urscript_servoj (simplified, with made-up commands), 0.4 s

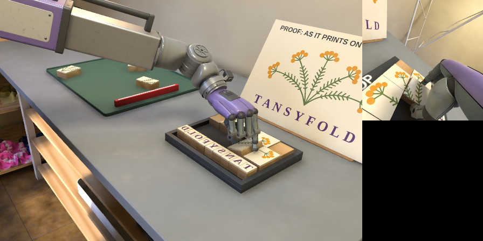R joints 25 72 171 -61 -59 91, 629 -434 40, 0 -33 -94, 1 -94 33, 22, tips 14 15 122, 15 73 123, 7 33 70, -9 28 64, -18 31 56. Torso joints 710. Base. Camera 99 -868 443, 55 70 -46, 79 -61 2
servoj([0.4374, 1.2615, 0.171, -1.0658, -1.0347, 1.5966])
rq_move(194)
set_thumb([0.014, 0.015, 0.122])
set_index([0.015, 0.073, 0.123])
set_middle([0.007, 0.033, 0.070])
set_ring([-0.009, 0.028, 0.064])
set_little([-0.018, 0.031, 0.056])
set_torso([0.710])
set_base([0.000, 0.000, 0.0000])

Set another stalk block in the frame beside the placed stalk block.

servoj([0.4383, 1.2623, 0.171, -1.0656, -1.0341, 1.5951])
rq_move(158)
set_thumb([0.015, 0.006, 0.121])
set_index([0.015, 0.083, 0.123])
set_middle([0.007, 0.034, 0.075])
set_ring([-0.008, 0.027, 0.069])
set_little([-0.017, 0.030, 0.063])
set_base([0.000, 0.000, -0.0002])
